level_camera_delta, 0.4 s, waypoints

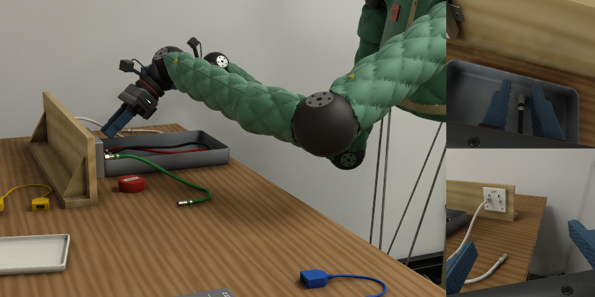R -188 318 1988, -80 7 -60, -59 -26 76, 110. L -259 374 1577, -67 68 -30, -41 1 91, 24. Camera 452, 0 25 97, 100 0 0

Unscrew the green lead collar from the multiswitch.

R500499499500500500500 L560449362479503501500
